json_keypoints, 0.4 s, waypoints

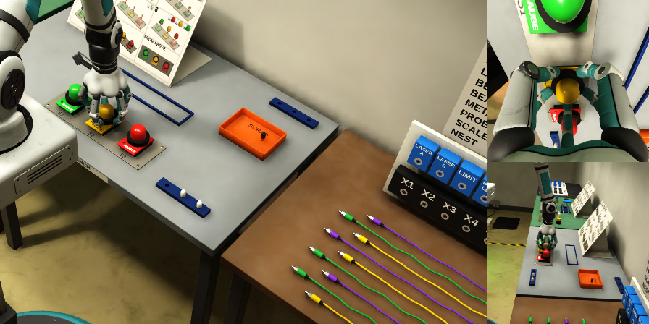R 482 178 44, 0 -1 -100, 60 -80 1, 53, tips 0 -35 147, 34 -10 147, 20 28 148, -21 28 148, -33 -12 147. Base. Camera -356 -773 1214, 59 36 -72, 63 -77 13
{"arm": {"points": [482.1, 178.6, 164.3, 460.4, 207.0, 44.0, 504.4, 148.4, 44.6], "thumb": [0.0, -34.9, 147.1], "index": [33.7, -10.3, 147.3], "middle": [19.7, 27.9, 147.7], "ring": [-20.8, 28.1, 147.6], "little": [-33.2, -11.5, 147.5]}, "base": [0.0, 0.0, 0.000]}

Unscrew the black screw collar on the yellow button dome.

{"arm": {"points": [481.9, 177.4, 164.5, 453.5, 179.9, 44.4, 511.0, 175.8, 44.6], "thumb": [0.0, -28.6, 144.4], "index": [26.9, -9.4, 144.4], "middle": [16.7, 21.9, 144.7], "ring": [-15.8, 21.4, 143.7], "little": [-25.3, -8.3, 144.9]}}
